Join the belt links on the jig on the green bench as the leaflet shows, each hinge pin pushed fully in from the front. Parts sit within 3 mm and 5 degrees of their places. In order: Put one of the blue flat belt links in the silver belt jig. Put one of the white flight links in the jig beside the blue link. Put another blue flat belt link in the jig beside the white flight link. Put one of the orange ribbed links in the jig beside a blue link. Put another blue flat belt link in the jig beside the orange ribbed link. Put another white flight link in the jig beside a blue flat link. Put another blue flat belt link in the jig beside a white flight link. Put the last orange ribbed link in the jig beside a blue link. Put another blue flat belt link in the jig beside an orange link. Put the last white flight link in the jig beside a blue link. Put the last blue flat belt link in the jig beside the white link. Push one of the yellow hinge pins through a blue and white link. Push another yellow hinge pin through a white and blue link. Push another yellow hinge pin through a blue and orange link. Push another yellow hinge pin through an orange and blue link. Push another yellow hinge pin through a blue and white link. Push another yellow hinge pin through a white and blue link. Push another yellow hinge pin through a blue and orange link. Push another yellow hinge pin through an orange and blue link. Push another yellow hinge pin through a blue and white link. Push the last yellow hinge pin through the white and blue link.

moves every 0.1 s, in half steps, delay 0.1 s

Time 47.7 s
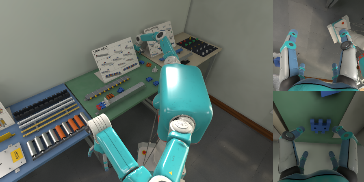C544 R496716625473593525404474494096t500446624i554500624m500554623r446500623e555643560 L470670331500600500482500598126t500573623i573500623m500427623r427500623e520625278

R496502501
hold
hold
hold
hold
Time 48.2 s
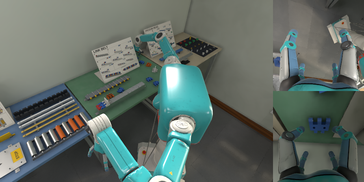C544 R495717625473593526404473495096t500446624i554500624m500554623r446500623e554644560 L470670331500600500482500598126t500573623i573500623m500427623r427500623e520625278

R496504501
R493514505500502500500
R491526506
R493530505500502500500t500504500i497500500m500496500r504500500
R497526503t500512500i490500500m500488500r512500500
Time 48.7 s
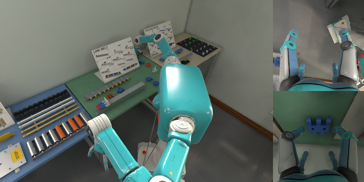C544 R493721626473593527404473496095t500446624i554500624m500554623r446500623e551647560 L470670331500600500482500598126t500573623i573500623m500427623r427500623e520625278

R499516503i490500500r512500500
Rt500508500i489500500m500488500r512500500
Rt500493500i502500500m500488500r512500500
R502500499m500488500r512500500
Rm500488500r512500500
